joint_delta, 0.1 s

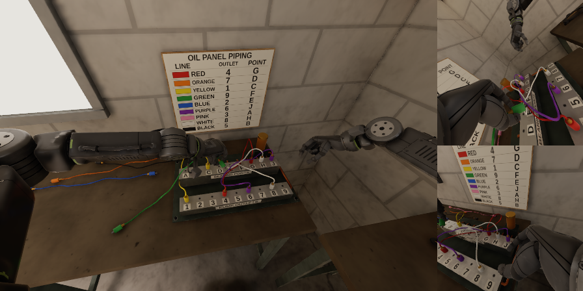R joints 72 74 -74 93 118 -57 12, 512 -298 178, -27 60 -75, 96 21 -17, 17, tips 13 19 105, 13 60 105, 5 37 62, -8 34 56, -18 33 50. L joints 93 39 -102 114 55 -34 36, 508 -5 163, 21 -18 -96, -52 81 -27, 4, tips 15 -28 104, 13 -52 105, 6 -37 56, -9 -35 50, -18 -34 45. Torso joints 744. Base. Head 0 42. Camera 137 -1 571, 74 0 -67, 0 -100 0

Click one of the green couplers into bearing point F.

R499500500499500500499501t500500500i500500500m500500500r500500499l500500500 L506512450426517648348496t500493498i501508498m500500499r500499499l500500498 B500500500
